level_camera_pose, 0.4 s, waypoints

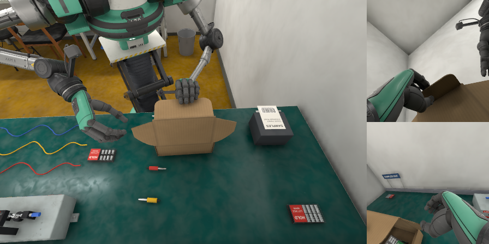R -177 392 268, 75 66 3, 4 0 -100, 27, tips 15 26 124, 21 68 125, 4 68 125, -12 69 122, -27 71 109. L -7 400 354, 6 -10 -99, 1 99 -10, 12, tips 15 -33 124, 20 -61 125, 4 -61 125, -13 -60 122, -27 -61 109. Base. Camera 606, -1 81 58, 100 1 0
R456598317575566503504500400027t500500500i500500500m500500500r500500500l500500500 L498600338506490401501599490012t500500500i500500500m500500500r500500500l500500500 B500500500

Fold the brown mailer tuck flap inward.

R456598317575566503504500400028t500499500 L507593347497506400492599507029t500508500i501492500m500492500r501491500l500490500
